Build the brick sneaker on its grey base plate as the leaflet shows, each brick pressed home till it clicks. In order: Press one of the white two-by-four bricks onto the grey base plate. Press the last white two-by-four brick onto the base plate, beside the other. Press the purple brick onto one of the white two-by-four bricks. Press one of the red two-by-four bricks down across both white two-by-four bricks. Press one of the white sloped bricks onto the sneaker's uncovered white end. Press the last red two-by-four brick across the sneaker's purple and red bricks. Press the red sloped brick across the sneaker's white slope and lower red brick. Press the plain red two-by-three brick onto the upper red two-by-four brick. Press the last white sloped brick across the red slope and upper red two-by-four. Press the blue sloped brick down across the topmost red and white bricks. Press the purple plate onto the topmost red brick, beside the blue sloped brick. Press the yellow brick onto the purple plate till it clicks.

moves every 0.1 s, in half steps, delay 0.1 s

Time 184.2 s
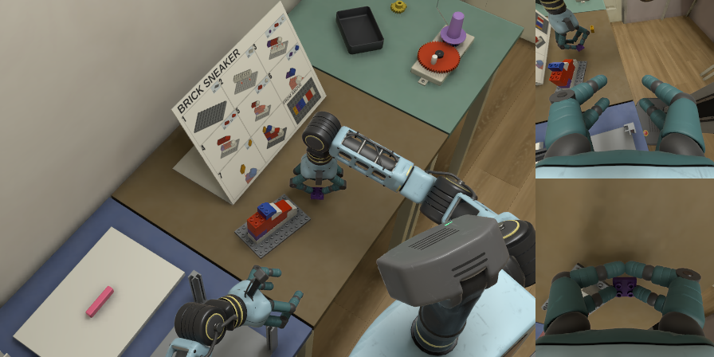C556 R527852480500600500600500493000t519493608i519507608m481518609r481482609e591807439 L504809393563557552564500423044t519530631i519470631m481469631r481530631e450788291

hold
hold
R486484502500484500500
R470468502500470500500
R458458503500458500500
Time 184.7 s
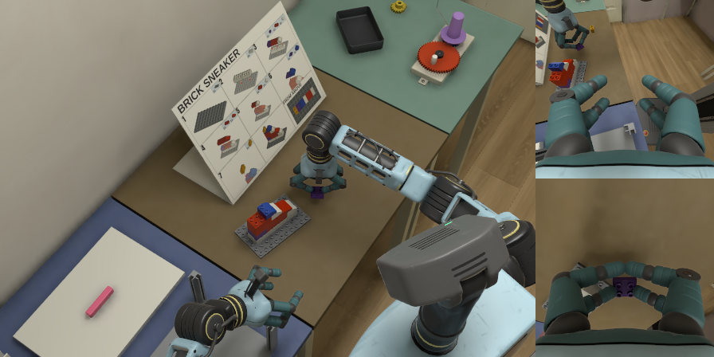C556 R526851481500600500600500495000t519493608i519507608m481518609r481482609e590806439 L504809393563557552564500423044t519530631i519470631m481469631r481530631e450788291

R453454503500452500500
R453456500500450500500
R454458498500450500500
R455462495500450500500
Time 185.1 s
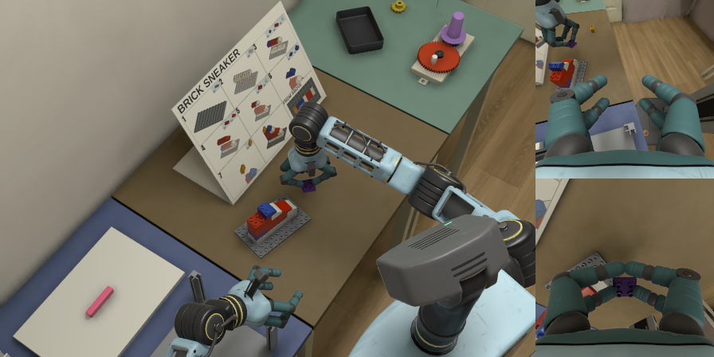C556 R519844481501600500598500521000t519493608i519507608m481518609r481482609e583801441 L504809393563557552564500423044t519530631i519470631m481469631r481530631e450788291

R456466493500450500500
R457470491500452500500
R459472488500452500500
R460474486500452500500
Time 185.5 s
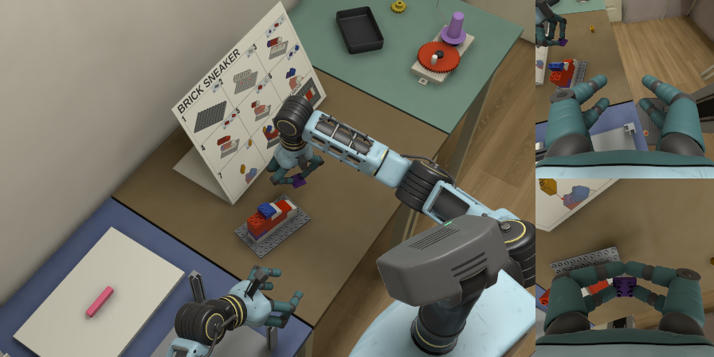C556 R511839480501600500588499547000t519493608i519507608m481518609r481482609e576795442 L504809393563557552564500423044t519530631i519470631m481469631r481530631e450788290

R462476482500450500500
R463478481499450502500
R464480479499450502500
R463484476500450500500
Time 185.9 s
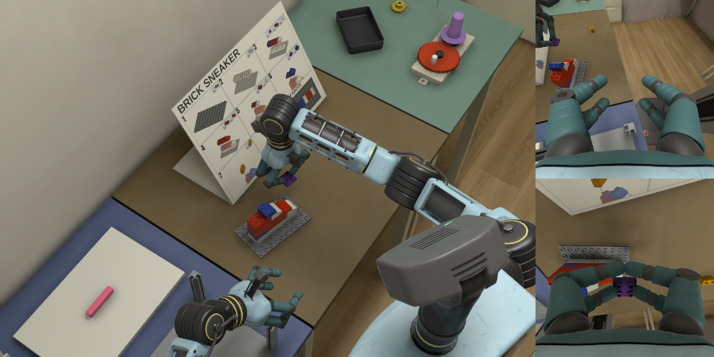C556 R504835478501600500572499570000t519493608i519507608m481518609r481482609e570791441 L504809393563557552564500423044t519530631i519470631m481469631r481530631e450788290

R466484475502450501500
R467488472502452501500
R468488470500452500500
R470490466500452500500
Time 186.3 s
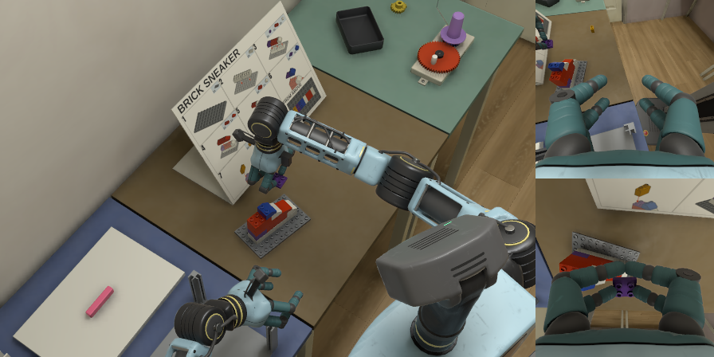C556 R498832474501600500549499587000t519493608i519507608m481518609r481482609e565788440 L504809393563557552564500423044t519530631i519470631m481469631r481530631e450788290

R472492467500450500500
R473492466500450500500
R476496465500450500500e484488492
R479498462500450500500
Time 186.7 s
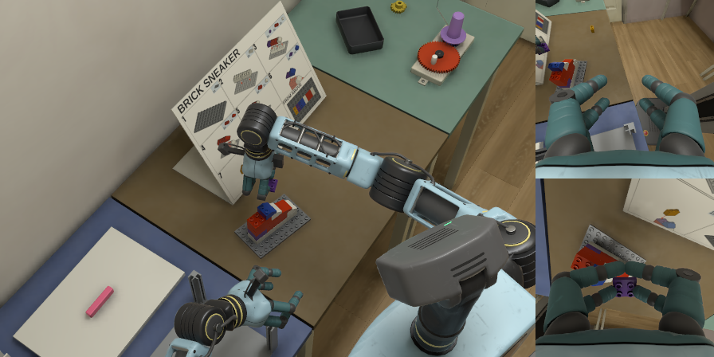C556 R493831469501600501523499597000t519493608i519507608m481518609r481482609e562786438 L504809393563557552564500423044t519530631i519470631m481469631r481530631e450788290

R481498463500450500500
R482498461499450502500
R483500459499452502500
R486502457500452500500
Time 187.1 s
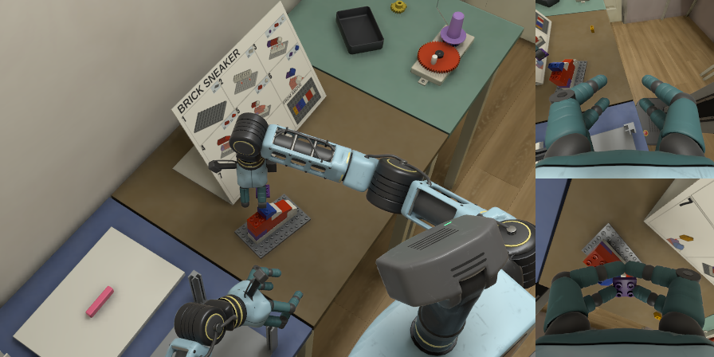C556 R489831463501600502494499600000t519493608i519507608m481518609r481482609e560785437 L504809393563557552564500423044t519530631i519470631m481469631r481530631e450788290

R489504456500452500500
R493504458500450500500
R497506458500450500500
R502508458500450500500
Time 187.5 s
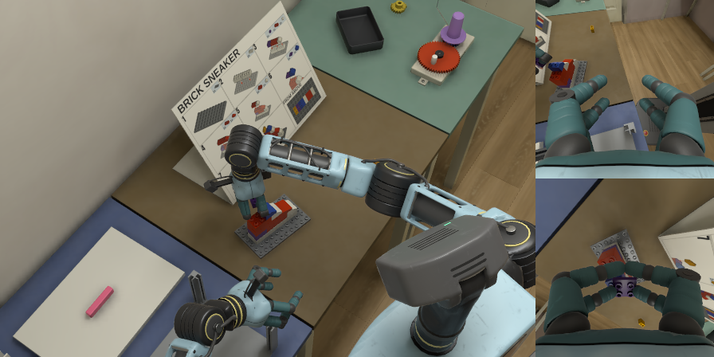C556 R486832456501600502467498594000t519493608i519507608m481518609r481482609e559787436 L504809393563557552564500423044t519530631i519470631m481469631r481530631e450788290

R507510456500452500500
R512510459500454500500
R517512464498460499500
R515508476498472499500
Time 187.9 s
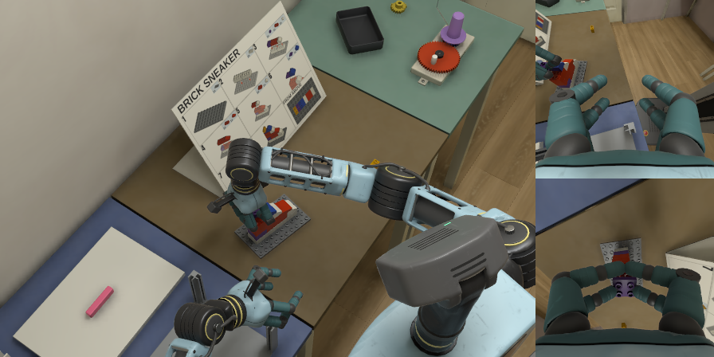C556 R486833449500600503442498582000t519493608i519507608m481518609r481482609e561790436 L504809393563557552564500423044t519530631i519470631m481469631r481530631e450788290

hold
hold
hold
hold
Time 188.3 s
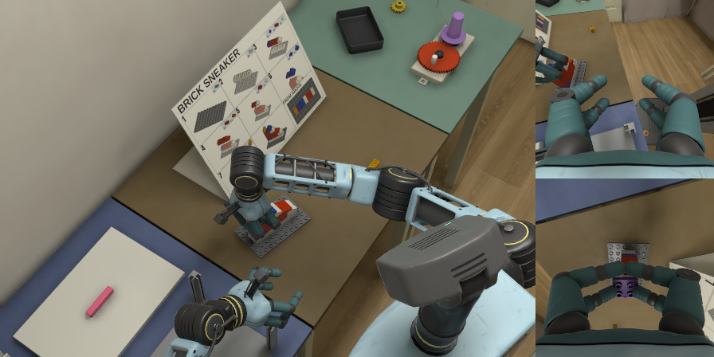C556 R488834446500600502433499574000t519493608i519507608m481518609r481482609e563792436 L504809393563557552564500423044t519530631i519470631m481469631r481530631e450788291

hold
hold
R504498502
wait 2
R504498500
R500502504499502502500
R494510511497508501500
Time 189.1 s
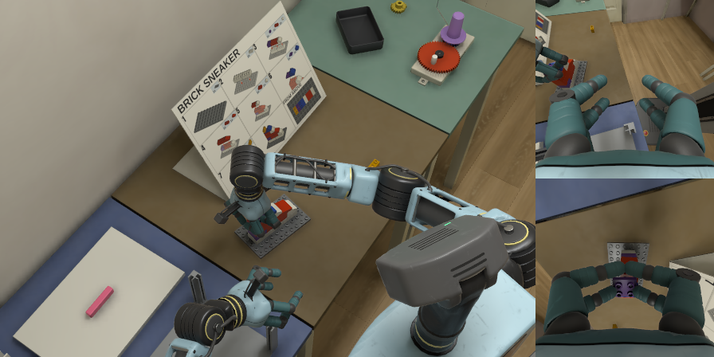C556 R488834447500600502433499574000t519493608i519507608m481518609r481482609e563791436 L504809393563557552564500423044t519530631i519470631m481469631r481530631e450788291

R491518513496508503500
R494524511
R498522504499504502500
R502516501
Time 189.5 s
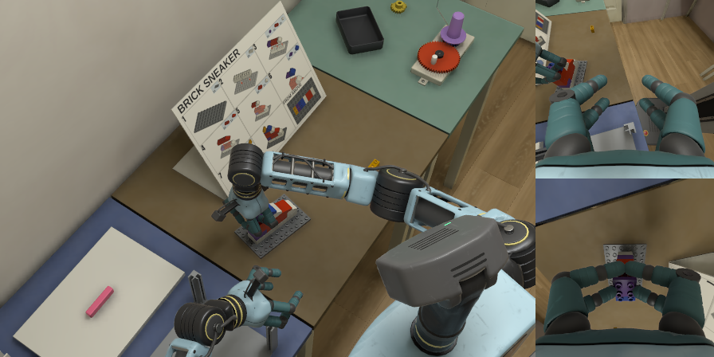C556 R486837448500600500435500576000t519493608i519507608m481518609r481482609e562791435 L504809393563557552564500423044t519530631i519470631m481469631r481530631e450788291

hold
hold
hold
hold
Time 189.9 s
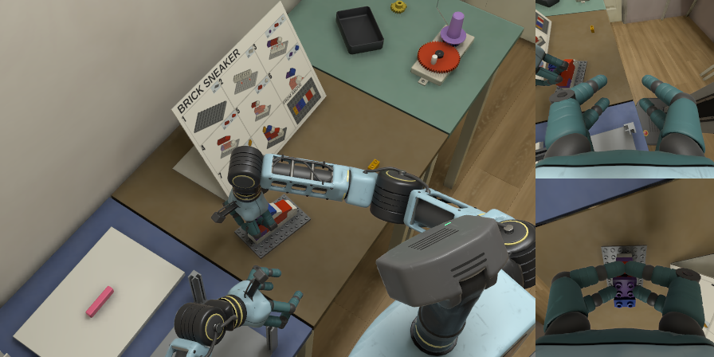C556 R486839448500600500436500577000t519493608i519507608m481518609r481482609e562792435 L504809393563557552564500423044t519530631i519470631m481469631r481530631e450788290

R504498500499498502500
R504498500499496502500
R504500500
R503502499
hold
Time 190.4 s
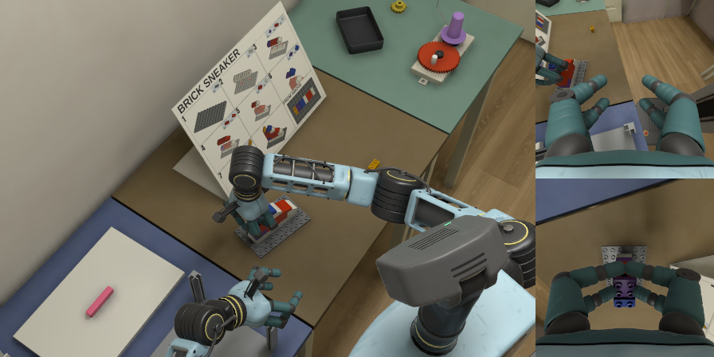C556 R486839449499600500435499576000t519493608i519507608m481518609r481482609e562792435 L504809393563557552564500423044t519530631i519470631m481469631r481530631e450788290

R503502499
R504502497
R504502497
R503504499
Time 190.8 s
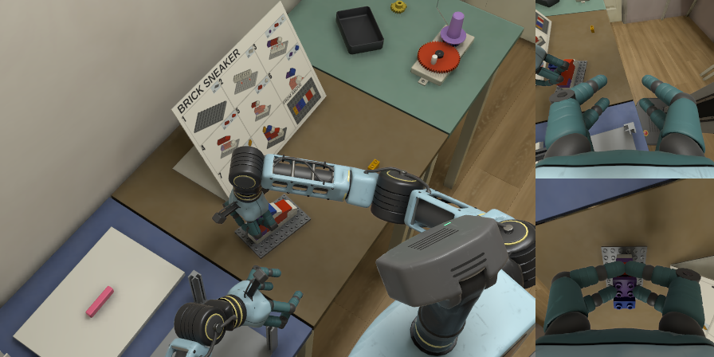C556 R486840448499600500435499576000t519493608i519507608m481518609r481482609e562792435 L504809393563557552564500423044t519530631i519470631m481469631r481530631e450788291

hold
R503502499
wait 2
R503504499
R503508499
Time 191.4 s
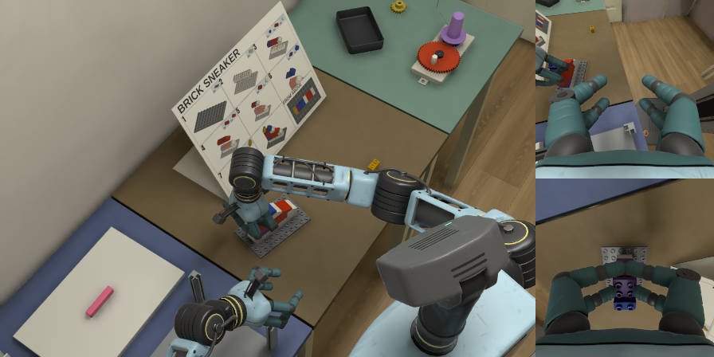C556 R486840448499600500435499576000t519493608i519507608m481518609r481482609e562793435 L504809393563557552564500423044t519530631i519470631m481469631r481530631e450788291

R503510499
R503512499
R503512499
R503512499
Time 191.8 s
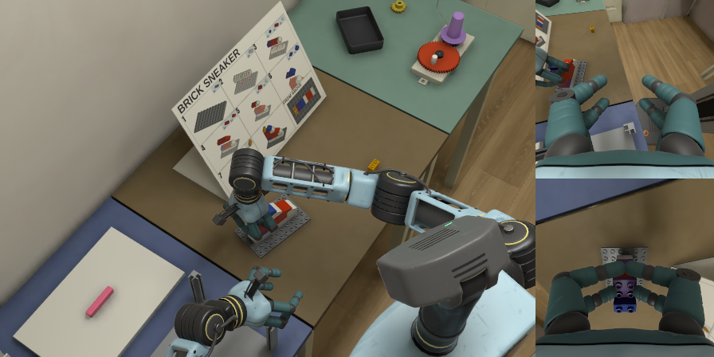C556 R486841448499600500435499576000t519493608i519507608m481518609r481482609e562793435 L504809393563557552564500423044t519530631i519470631m481469631r481530631e450788291

R503514499
Rm500497499
R503514499499500502500
R502512501r500502500
R502506501
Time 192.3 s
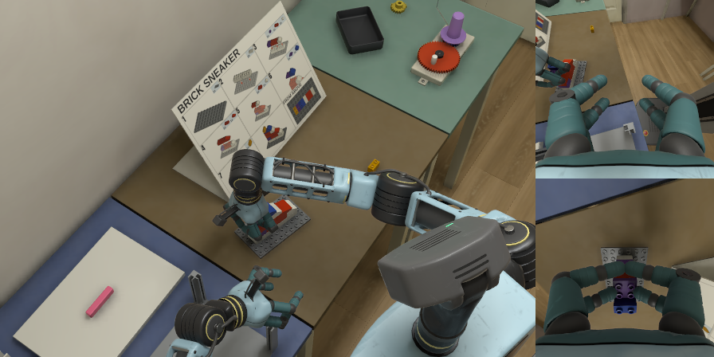C556 R486841448499600500435499576000t519493608i519507608m481518608r481482607e562793434 L504809392563557552564500423044t519530631i519470631m481469631r481530631e450789291

R503500499
R503494499
R503492499
R503492499t500496500i500504500m500499500r500501500
Rt500489501i500511501m500503500r500497500
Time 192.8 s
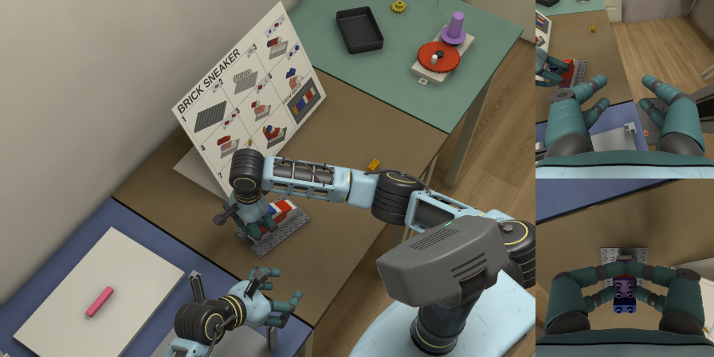C556 R486841448498600500435499576000t519493608i519507608m481518609r481482608e562793435 L504809393563557552564500423044t519530631i519470631m481469631r481530631e450789291

Rt500488500i500516500m500506500r500495500
Rt500486501i500514501r500494501
Rt500491500i500509500
hold
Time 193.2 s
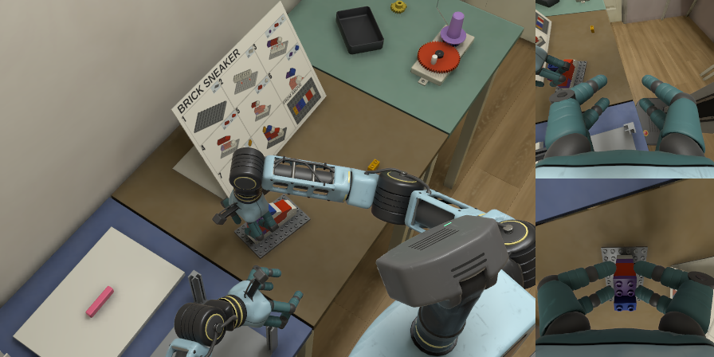C556 R486840448498600500435499576023t519481609i519520609m481522609r481478609e562793435 L504809393563557552564500423044t519530631i519470631m481469631r481530631e450788290

hold
hold
hold
R504476500
R504452500e496476512
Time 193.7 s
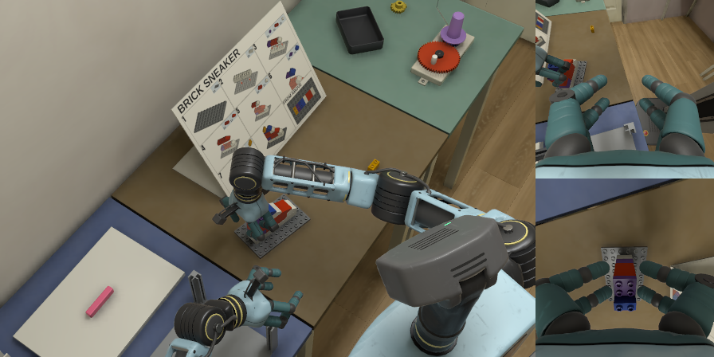C556 R486840448498600500435499576032t519476609i519524609m481524609r481476609e562793435 L504809393563557552564500423044t519530631i519470631m481469631r481530631e450788291

R503436499
R503436499
R503456499
R504476500
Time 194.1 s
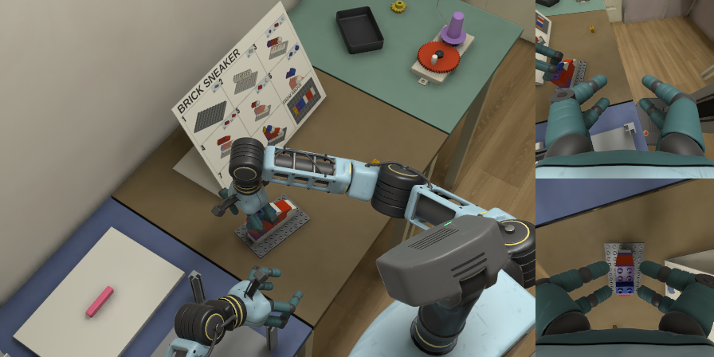C556 R486831448498600500435499576032t519476609i519524609m481524609r481476609e562789437 L504809393563557552564500423044t519530631i519470631m481469631r481530631e450788290

hold
R503496499
hold
R503498499
Rt500498503i500502503m500502503r500498503
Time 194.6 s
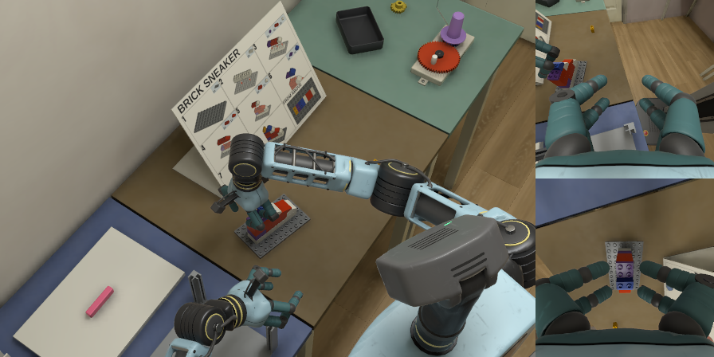C556 R486829448498600500435499576032t519476609i519524609m481524609r481476609e562788437 L504809393563557552564500423044t519530631i519470631m481469631r481530631e450788290

Rt500490512i500511512m500511512r500490512
Rt500476520i500526521m500526521r500474520
Rt500464518i500534519m500534519r500466519
Rt500469511i500531512m500532512r500469512
Ri500518504m500518504r500482504
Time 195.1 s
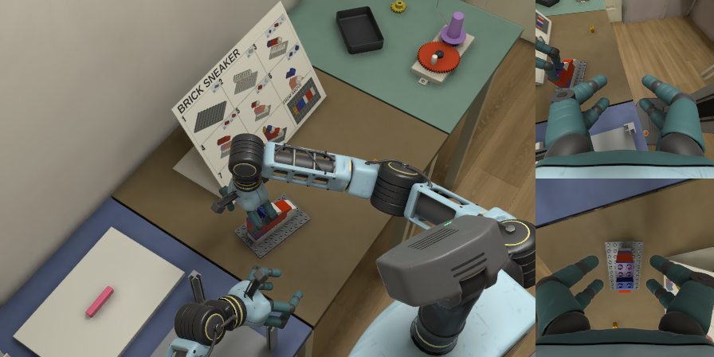C556 R486829448498600500435499576075t519453628i519545628m481545627r481455627e562788437 L504809393563557552564500423044t519530631i519470631m481469631r481530631e450788290

Rt500493500i500511500m500511500r500489500
hold
hold
R513484509495512504500t500511500i500488500m500488500r500512500
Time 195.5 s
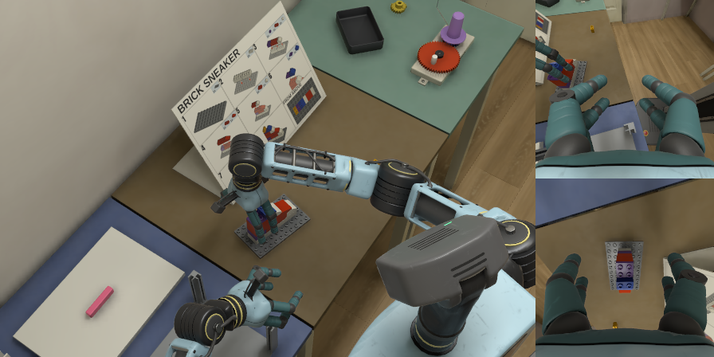C556 R486829448498600500435499576112t519435631i519565631m481565631r481435631e562788437 L504809393563557552564500423044t519530631i519470631m481469631r481530631e450788290

R524472519493524510500t500512500r500512500
R541464530489534517500t500511500m500488500r500511500
R554466539488538519500t500510499i500490499m500489499r500510499
R567472548487542520500t500511500i500489500m500489500r500511500
